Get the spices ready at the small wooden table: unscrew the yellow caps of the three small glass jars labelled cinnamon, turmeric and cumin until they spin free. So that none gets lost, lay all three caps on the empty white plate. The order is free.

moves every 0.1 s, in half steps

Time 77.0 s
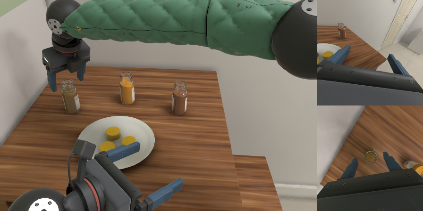C536 R436604419476594524570500572085e562536346 L503599341573518566567500426110e417587187

R514416493500500500525
R532410482e516458503
R551412471
R564426464
R565442460
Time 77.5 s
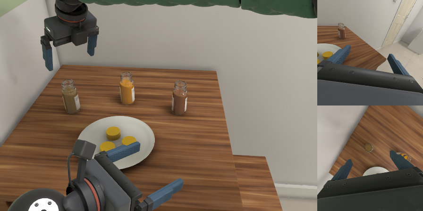C536 R445583414475594524570500572110e577520351 L503599340573518566567500426110e417587187

R553460468
R535474478
R516488489
R507494493500500500500
R503496496 L500496498
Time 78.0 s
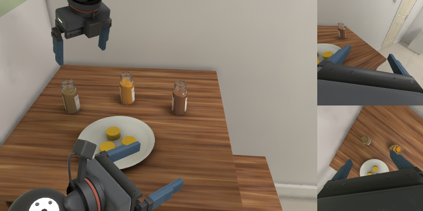C536 R454577409476594524570500572110e588515354 L503599341573518566567500426110e417587187

hold
hold
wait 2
R501494496
hold
hold
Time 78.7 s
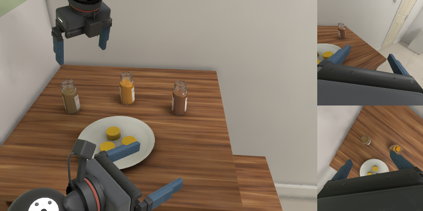C536 R454577409476594524570500572110e588514354 L503599341573518566567500426110e417587187

hold
hold
hold
hold
hold
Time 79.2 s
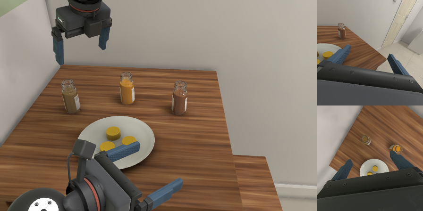C536 R454577409476594524570500572110e588514354 L503599341573518566567500426110e417587187

hold
hold
hold
hold
hold
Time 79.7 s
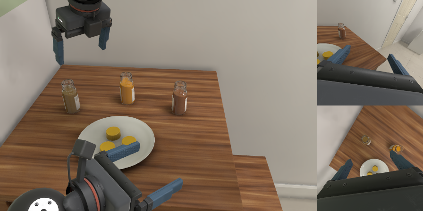C536 R454577409476594524570500572110e588514354 L503599341573518566567500426110e417587187

done
